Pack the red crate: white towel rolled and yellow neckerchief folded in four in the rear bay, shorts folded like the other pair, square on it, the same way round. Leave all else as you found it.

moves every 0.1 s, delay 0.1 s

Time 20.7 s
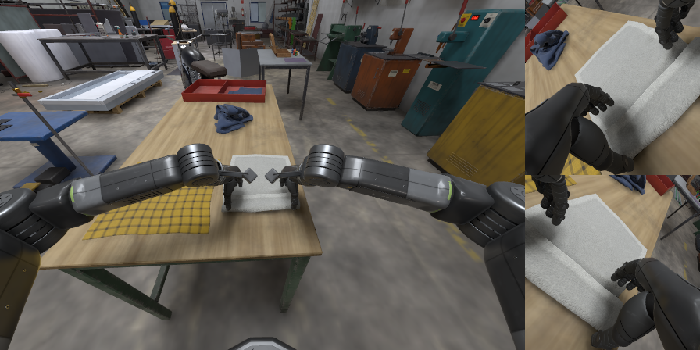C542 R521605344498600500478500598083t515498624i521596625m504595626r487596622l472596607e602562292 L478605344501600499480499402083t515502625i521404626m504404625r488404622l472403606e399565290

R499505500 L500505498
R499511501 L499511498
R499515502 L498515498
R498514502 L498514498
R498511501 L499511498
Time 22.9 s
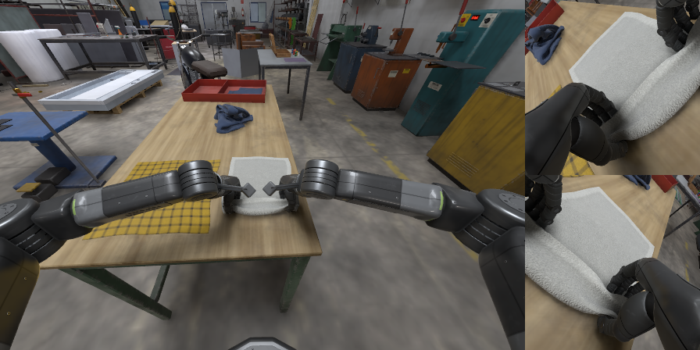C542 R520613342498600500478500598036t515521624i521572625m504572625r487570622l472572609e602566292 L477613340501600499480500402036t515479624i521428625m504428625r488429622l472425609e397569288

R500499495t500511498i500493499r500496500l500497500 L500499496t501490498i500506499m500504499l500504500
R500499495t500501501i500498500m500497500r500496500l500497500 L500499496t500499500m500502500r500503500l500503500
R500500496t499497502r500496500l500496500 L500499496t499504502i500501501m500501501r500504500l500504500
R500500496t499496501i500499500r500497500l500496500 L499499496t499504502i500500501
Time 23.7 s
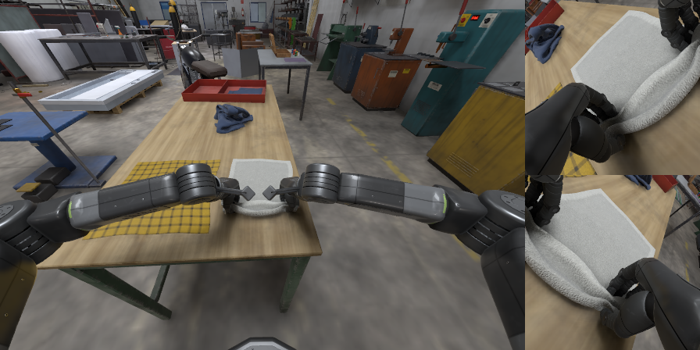C542 R520613339498600500478500598019t515530623i521565625m505564625r487561622l472563609e603566291 L477613338501600499480500402021t516470624i521435625m504434625r488439622l473437609e396569287

R500499499i500499500m499499500r500498500l500498500
Lt500501500
hold
R500498500497500500500m500499500 L500498500497499500500
R500496502491501500500 L499496502491499499500
R500494504485502500500 L499494505486498499500e508490507
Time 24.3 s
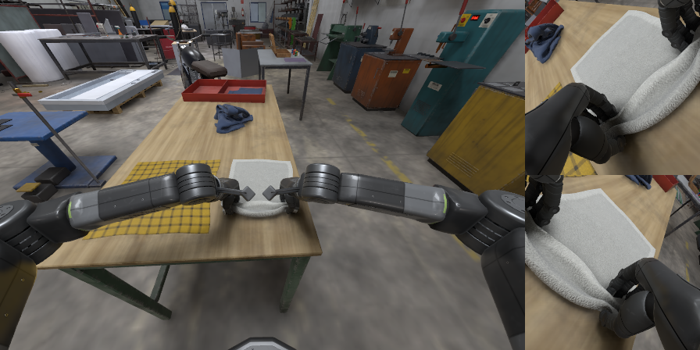C542 R520613339498600498478501598021t515528624i521565625m504563625r487559622l472561609e602566291 L477613338501600498480498402022t515472624i521436625m504435625r488440622l473439609e396569287

R500493505483502501500 L499493506484498499500t500501500
R500493505484502501500l500499500 L499493506483498500500
R500494504484501500500m500499500 L499493505483499500500
R500493505484501500500 L499493506484499499500
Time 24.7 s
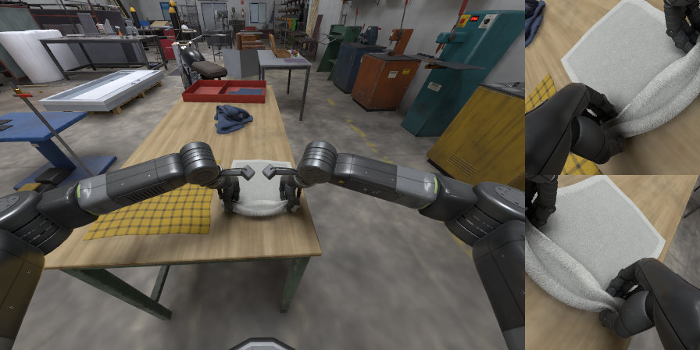C542 R520611340497597477481522596021t515528624i521565625m504563625r487559622l472561609e598563294 L476611339503597476483477404022t515473624i521436625m504435625r488441622l473439609e400566291

R500493506483501500500 L499494507484499499500
R500495507484500500500i500499500r500499500 L500495507484500500500
R500495507484500500500 L501495507484500500500
R500496507484500500500t500501500 L501496507484500500500
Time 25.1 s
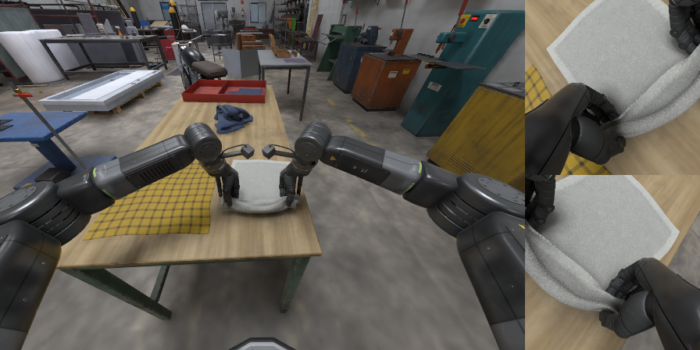C542 R520609342497590457482541589021t515528624i521565625m504562626r487559622l472560609e592562298 L476609341504590457483459411023t515473624i521436625m504435625r488441622l473439609e406564295

R500495507484500500500 L500496507484500500500
R500497508483500500500 L500497508483500500500
R500499509483500499500m500499500 L500498509483500500500
R500501510482500499500 L500500510482500500500
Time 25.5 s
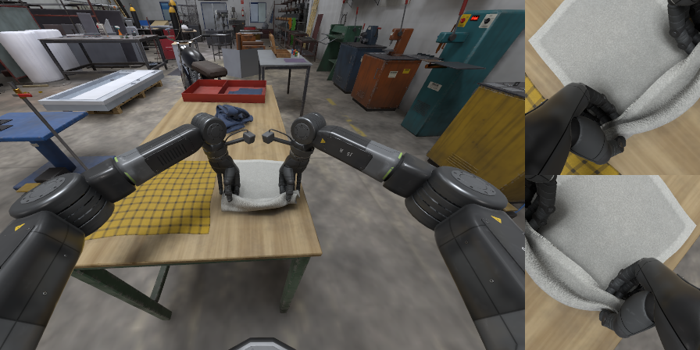C542 R520607344497578438482560577020t515528624i521564625m504562626r487558622l472560609e583561302 L476607343504578438483439422023t515473624i521436625m504435625r488441622l473439609e416563299

R500501510482500499500i500499500 L499501510482500500500
R500500509484500500500r500499500l501499500 L499501510484500501500
R500500507487500500500t500501500 L500500507487500501500
R501500506490500500500 L500500505490500500500
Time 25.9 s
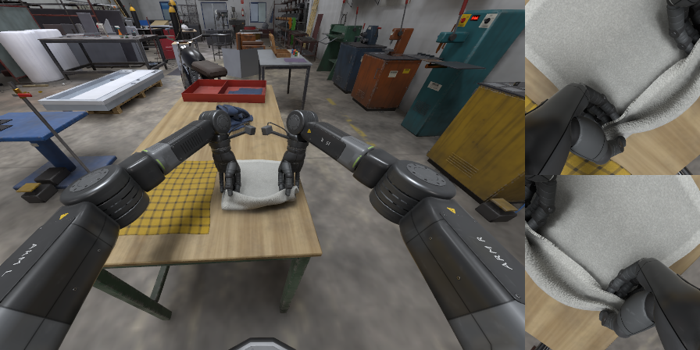C542 R520607348497558418482580557019t515528624i521564625m504561626r487558622l472560609e565560305 L476607347504558418483420443023t515473624i521436625m504435625r488441622l473439609e433562303

R501500502493500500500 L500500501493500500500
Rm500499500 Lt500504501i500493501m500493501r500493499l500492500
Ri500499500 Lt500505501
Li500494500m500495500r500492500l501492500
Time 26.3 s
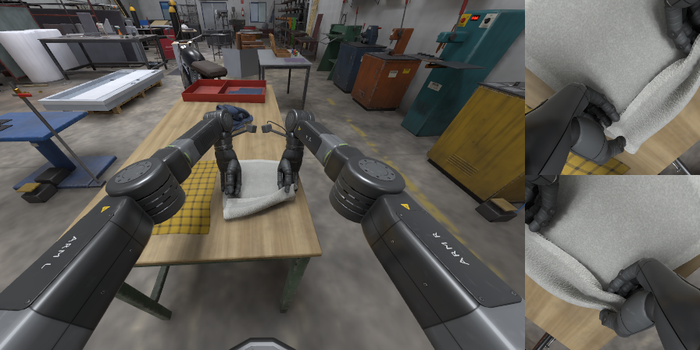C542 R519607350497549413481586548018t516529624i521563625m504561626r487557622l473559609e546558305 L477607349504548412483414452025t515474624i521435625m504434625r488439622l472437609e450559304

Rt499501500r500499500l500499500 Lr500493501l500494500
hold
Lm500499500r500497500
Rt500501500i500499500 L499499497
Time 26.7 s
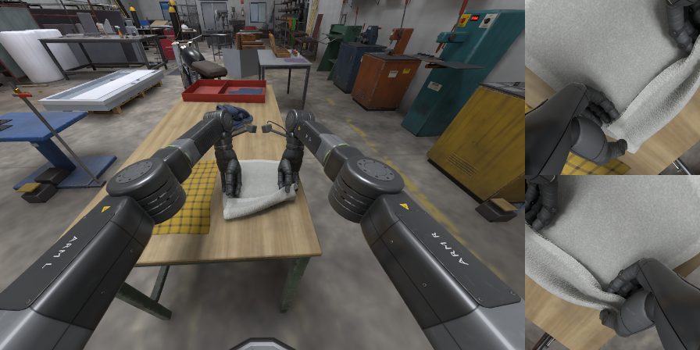C542 R520607350497549413482586548017t515529624i521563625m504560626r487556622l473558609e546558305 L476607349504549413483414452034t515478625i521429625m504429625r488429622l473427610e450559304

R500499497502500500500 L499498498502500500500
R500498495505500500500t500501500m500499500 L499496498505500500500m500498500
R502498492507500500500 L500495498507500500500
R502497490508500501500t500501500i500499500r500499500l500499500 L500494498508500499500m500499500
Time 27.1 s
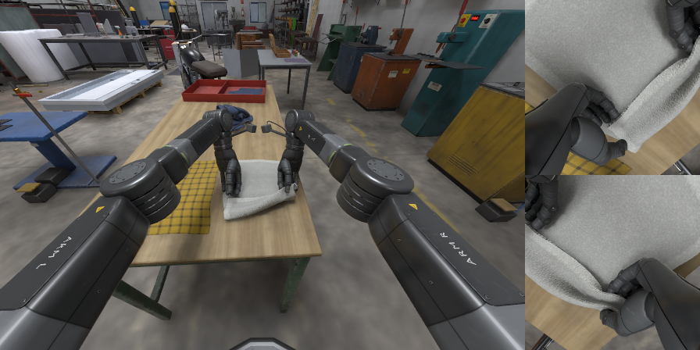C542 R520607350498551414482584551016t515530624i521562626m504560626r487556622l473558609e553559306 L476606349504551414483416449035t515478625i521429625m504429625r488428622l473427609e445560304

R500497490511500501500 L500492499511500499500m500501500
R499497489514500501500t500501500m500499500 L499490499514500499500e466496496
R499497488516500501500t500502500i500499500 L500489499516500499500
R500497487516499501500r500499500l500499500 L500489500516501499500
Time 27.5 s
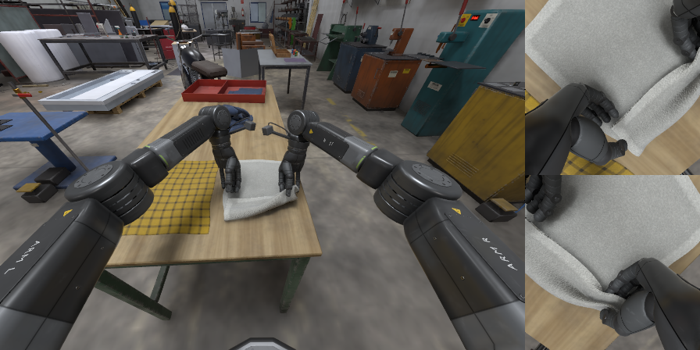C542 R520607347497564423481575563015t515530624i521562626m504560626r487555622l473557609e572561304 L476604350504563423482424437035t515478625i521429625m504428625r488428622l473427609e431560303

R500498488517499501500i500498500m500499500 L500491497517501500500
R500500489517500500500r500499500l500499500 L500493492517500500500
R500501490517500500500t500501500m500498500r500499500l500499500 L500495487518500500500
R500501490518500500500t500502500 L500496485518500500500
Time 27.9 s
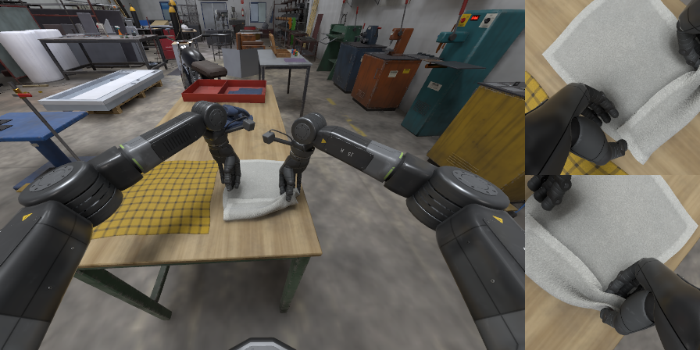C542 R520607343497580440480558579013t515532624i521561626m504559626r487554622l473556609e586561300 L476602350503580440482441421035t515478625i521429625m504429625r488428622l473427609e418559300

R500501489518500501500i500498500r500499500l500499500 L500496485518500500500
R500501489518500501500m500498499r500498500l500499500 L500496486518500500500
R500502490517500500500t500502499i500498499l500499500 L500497486518500500500e477499488
R500503492517500500500i500498499l500499500 L501499485517500500500e479499488
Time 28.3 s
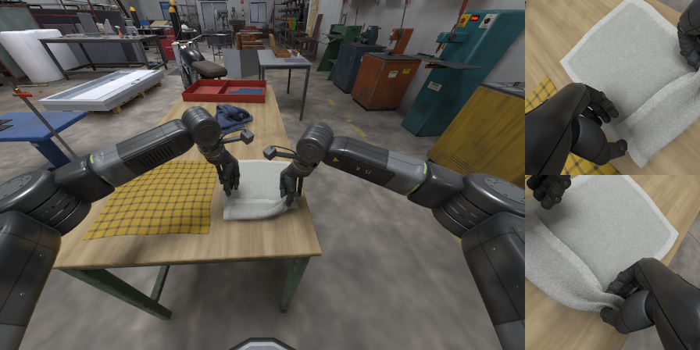C542 R520608341497591459480539590011t515532625i521560626m504558626r487553622l473555609e595561296 L476601346503591459482460410035t515478625i521429625m504429625r488428622l472427609e406560295

R500503492517500500500t500502500l500499500 L500501484516500500500
R500502492516500500500 L500502484516500500500
R500503492516500500500 L500503484516500500500
R501503493516500500500 L500503484516500500500
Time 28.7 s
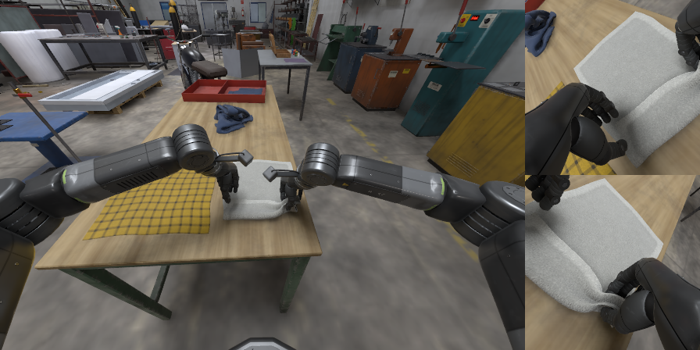C542 R520610338497599485480514597010t515533625i521559625m504557625r487552622l472554609e601563293 L476602341503599485482486403035t515478625i521429625m504429625r488428622l472427609e398560290

R500502494512500500500 L501502488512500500500
R500501497506500500500m500498500
L500499498
Rr500499500
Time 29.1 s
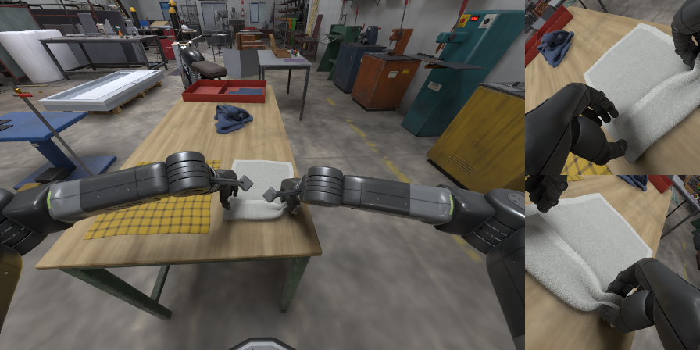C542 R520611337497600502480498598009t515533625i521559625m504557626r487552622l472554609e604565291 L477603337503600502482503402035t515478625i521429625m504429625r488428622l472427609e395562287

Rt500502499i500498500l500499500
Ri500499500l500500501 Lt500503500i500497500m500497500r500497500l500496500
R500498499501500500500t500495500i500506500m500507500r500509501l498508502 L500499499501500500500t500504500i500495500m500495500r500495500l500495500
R500497499502500500500t500484501i500517501m500514500r500522501l498521502 L500499498t500504500i500496500
